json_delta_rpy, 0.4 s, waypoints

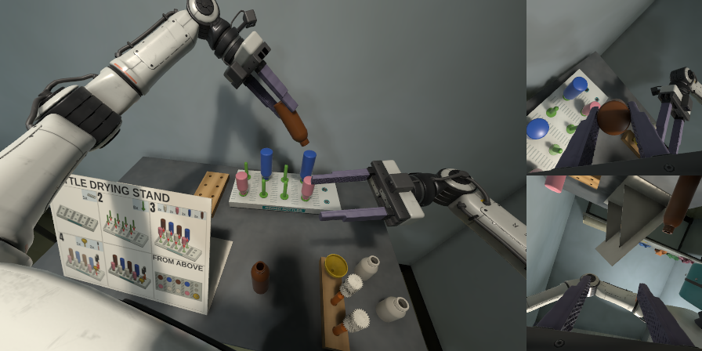R 420 1 261, -38 92 -6, -90 -39 -21, 72. L 604 134 348, 11 -71 -70, -42 -67 62, 43. Base. Head 20 44. Camera 147 28 561, 67 25 -70, 34 -94 0

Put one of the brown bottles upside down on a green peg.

{"right": {"position": {"x": -50.8, "y": 21.6, "z": -63.7}, "rotation": {"roll": -23.4, "pitch": -5.1, "yaw": 9.0}}, "left": {"position": {"x": 39.9, "y": -6.4, "z": -54.3}, "rotation": {"roll": 22.3, "pitch": -5.6, "yaw": -7.1}, "grip": 0.26}, "base": {"forward": 0.2, "left": 0.1, "turn_left": 0.0}, "head": {"pan": -0.1, "tilt": 0.0}}
